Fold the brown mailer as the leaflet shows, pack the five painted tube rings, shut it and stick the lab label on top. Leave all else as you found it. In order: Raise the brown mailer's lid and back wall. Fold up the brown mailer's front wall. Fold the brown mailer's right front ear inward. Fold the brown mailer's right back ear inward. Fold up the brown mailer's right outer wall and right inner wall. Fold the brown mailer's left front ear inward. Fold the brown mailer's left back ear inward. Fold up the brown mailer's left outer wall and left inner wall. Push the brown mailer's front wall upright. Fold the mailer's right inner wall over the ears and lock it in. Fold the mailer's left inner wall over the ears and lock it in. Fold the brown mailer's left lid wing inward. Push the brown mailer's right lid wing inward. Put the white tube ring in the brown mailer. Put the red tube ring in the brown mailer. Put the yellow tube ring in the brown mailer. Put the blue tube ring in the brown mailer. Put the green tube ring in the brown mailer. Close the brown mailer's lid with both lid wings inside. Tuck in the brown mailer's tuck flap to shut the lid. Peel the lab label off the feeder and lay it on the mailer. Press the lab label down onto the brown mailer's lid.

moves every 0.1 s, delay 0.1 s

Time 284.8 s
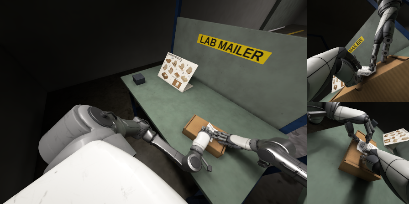C546 R611660311505600496440506580040t530605601i530654606m505669606r481656606e636580212 L582650332547560565465580451026t515471633i524429635m506429635r489429632e474629331

Ri499500500m498486514r500498502 Lt497522499i500490500m500490500r500489500
Rm498486515 Lt496522499
Rm497485515 Lt496522500r500495500
Ri499500499m497484516 L495502496t496522501
Rm497483516 L492503494t496521501
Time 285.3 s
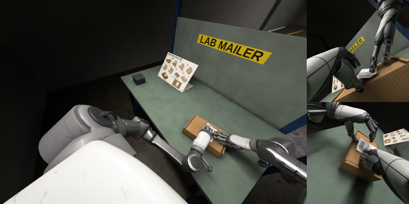C546 R611659311505600496440506580040t530605601i529654606m505668607r481656606e636580213 L582649332547560565465580451043t514478631i525419635m506419635r489418631e475629331

Rm498483517 L490503491e496502499
Ri500501499m498482517r500499501 L488502489t497521501
L484499487
Rm498482518r500500501 L478496485
Rm498482518r501500500 L471491492
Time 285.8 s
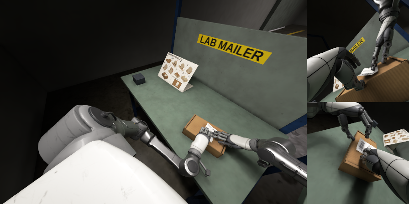C546 R611659311505600496440506580040t530605601i528655604m505668607r481656606e636580213 L575648326547561564464580451061t511496633i525419635m506419635r489418631e470631329

Rm498481518 L466484504t502490501e474494513
Rm498480519r501495505 L463481515t503483501e469488521
Rr500501499 L463480522t503484501e466484523
Rm498480518r500502497 L463480524t501491500e463482522
L463480524e462479521
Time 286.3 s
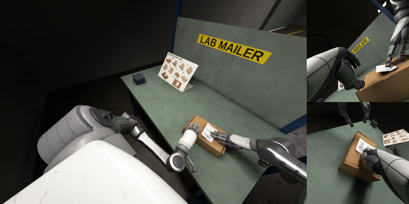C546 R611659311505600497440505580040t530605601i528655604m505666609r481655608e637580212 L557639332547561564464580451046t513481634i525419635m506419635r489418631e454625339

Rr500502497 L463480524e462477520
Rr500502496 L463480524e462475519
Rr500503495 L466482522e465475517
Rm498480518r500503494 L471484519e470476513
L481489512e480483508
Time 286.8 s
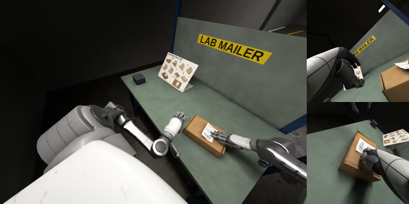C546 R611659311504600497440505580040t530605601i528655604m505666610r481655608e637580212 L540630343547561564464580451045t514480634i525419635m506419635r489418631e438614347

L491495505
Rr500501500
Rr500498504 L501500500
Rr500499502
Rr500499501
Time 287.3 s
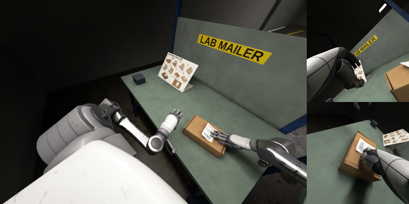C546 R611659311504600497440505580040t530605601i528655604m505666610r481656606e637580212 L536628346547560565465580451045t514480634i525419635m506419635r489418631e432610349

hold
L501501499
Rm498479518
hold
hold
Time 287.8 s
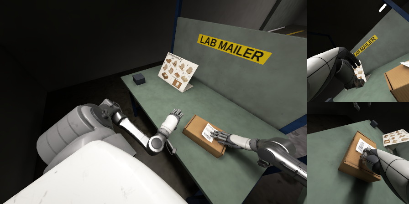C546 R611659311504600497440505580039t530605601i528655604m504666610r481656605e637580212 L537628345547560565465580451045t514480634i525419635m506419635r489418631e432610349

R501497496
R500487497
R495485505495498498500m500481517
R488489512498496500500m500484512 L500499499
R483497515501495501500m501491507
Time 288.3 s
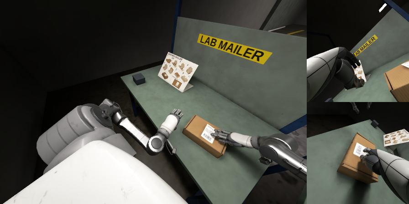C546 R609654313505600495438507578030t530605601i528655604m502646627r481656605e637577215 L536628345547560565465580451045t514480634i525419635m506419635r489418631e432610348

R483505514501496501500m502497502
R489512509501497501500m502504497
R495519503m502506496
R498522499m503507496
R499522498497500498500m502502499
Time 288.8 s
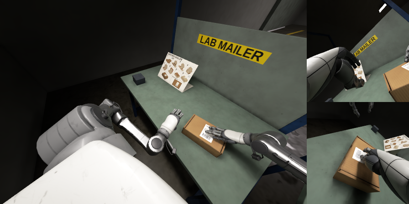C546 R605658318501600500434501575035t530605601i528655604m504658618r481656605e635582219 L536628345547560565465580451045t514480634i525419635m506419635r489418631e432610349

R498518498m502499501
Rm502498502
Rm502497503
hold
Rm501494507
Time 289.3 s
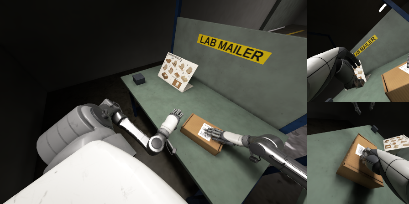C546 R605661318501600501435500576041t530605601i528655604m505669606r481657605e634584218 L537628345547560565465580451045t514480634i525419635m506419635r489418631e432610349

hold
R498504498
R498497499m501492510e501492510
R498489499m501491510r500499501e503487509
R499483499m501492509
R499481498
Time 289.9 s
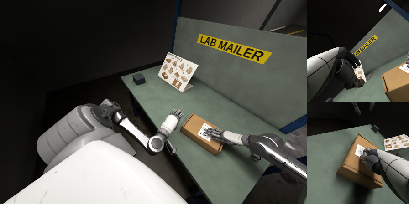C546 R604659317502600498435503576038t530605601i528655604m505664613r481656605e635580218 L536628345547560565465580451045t514480634i525419635m506419635r489418631e432610348

R499486498m500499500
R500493499m499504496
R496498502m499505494
R492499505m499504496
R490500506
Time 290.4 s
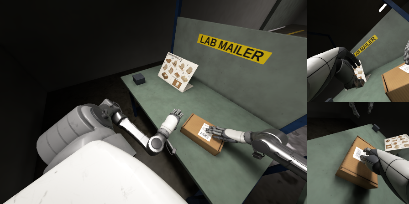C546 R604654318504600496434505575038t530605601i528655604m505664612r481656605e635578219 L536628345547560565465580451045t514480634i525419635m506419635r489418631e432610348

R490500505500499500500
R493505502
R498511499
R501515497
R501515498
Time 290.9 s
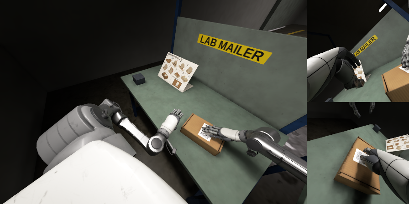C546 R601657320504600496434505575039t530605601i528655604m505666610r481656605e634581222 L536628345547560565465580451045t514480634i525419635m506419635r489418631e432610348

R500515498
R500515497
R500512498
Ri501499501r500499502
R499508499
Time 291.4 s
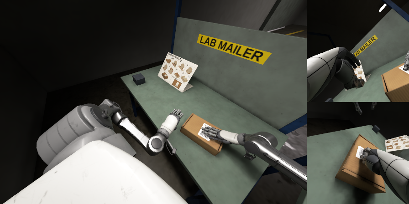C546 R601662320501600500434501575041t531606600i528656603m505671604r481658603e633585221 L536628345547560565465580451045t514480634i525419635m506419635r489418631e432610349

R499507499i501499502m500494507r500498503
Rt499498502m499493508
Rt499497503i500498503m499493509r500497504
R499505499m499490512r500496504
R499497499
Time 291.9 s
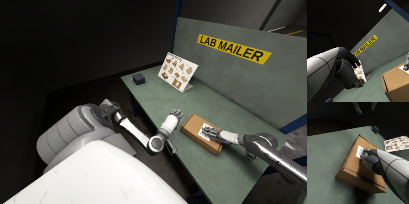C546 R601662320501600501434500575041t531605600i529656604m505670604r481658604e633585221 L537628345547560565465580451045t514480634i525419635m506419635r489418631e432610349

R499489499t499498503
R499483499t500500501m499490511
R500480498t500501499i500500499m500491509r500501499
R500486498m500496504
R501493498i500501499m500504496
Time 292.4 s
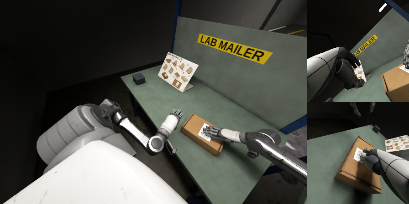C546 R601655319503600497434504575036t530604602i529654606m504658617r481655606e634580220 L536628345547560565465580451045t514480634i525419635m506419635r489418631e432610348

R504498493m500507493r500501499
R508498487
R511498483e505494489
R511499483e505493488
R507505489
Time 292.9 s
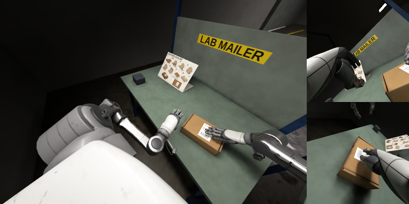C546 R605654314504600496434505575039t530604601i529655605m504665611r481656605e636577215 L536628345547560565465580451045t514480634i525419635m506419635r489418631e432610348

R503511495
R500514499
R500515499
R500515498
R501515497m500499502
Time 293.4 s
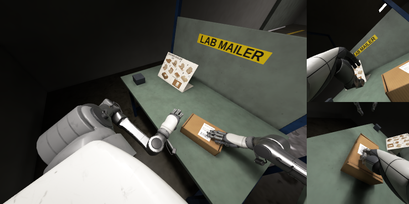C546 R607660313503600497434504575041t530604601i529655605m504668607r481657605e635581214 L536628345547560565465580451045t514480634i525419635m506419635r489418631e432610348

R500512497
R499509498m500494507r500498502
Rm501493509r500497504
Rm501492509
Rm501491510r500496504
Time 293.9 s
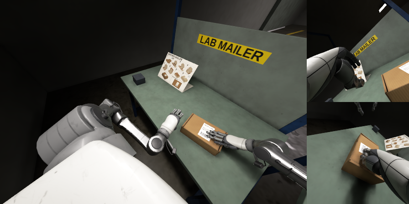C546 R607662313501600501434500575042t531605600i529656603m505671604r481659603e635583214 L537628345547560565465580451045t514480634i525419635m506419635r489418631e432610349

Ri500498501m501490511r500497504
R499505498i500498501m501492509r500496504
R499498498t500499502r500496505
R500489498i500498502m501492509r500497504
R500482498i500500501m501492509r501497504
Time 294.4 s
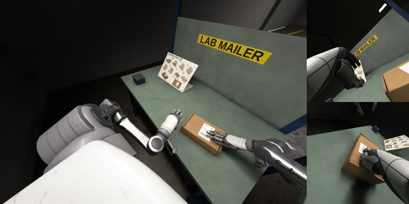C546 R607661313501600500434501575041t530604602i529654604m504668607r481656606e636581214 L537628345547560565465580451045t514480634i525419635m506419635r489418631e432610348

R500478498m500491509r501499501
R499472498t500500499m500498503r500501498
R500470495499501499500m499503498
R504473481499504500500m500505495r500502498
R508478467499507500500m500504496r500501499
